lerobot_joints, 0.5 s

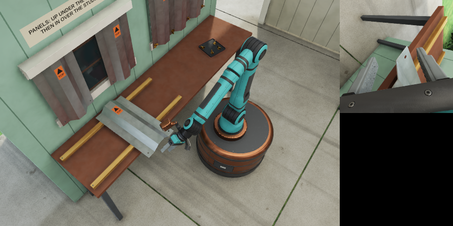R joints -22 -7 128 126 -19 -34, 665 176 843, 75 1 -66, 64 19 74, 66. Base. Camera 905 884 2289, -21 -54 -82, -92 40 -3
{"j1.pos": -21.6, "j2.pos": -6.9, "j3.pos": 127.9, "j4.pos": 126.4, "j5.pos": -19.3, "j6.pos": -34.3, "grip.pos": 60, "forward.pos": 0.0, "left.pos": 0.0, "turn_left.pos": 0.0}

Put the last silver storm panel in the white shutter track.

{"j1.pos": -15.1, "j2.pos": -2.2, "j3.pos": 129.0, "j4.pos": 108.0, "j5.pos": -10.0, "j6.pos": -26.6, "grip.pos": 22, "forward.pos": 0.0, "left.pos": 0.0, "turn_left.pos": 0.0}
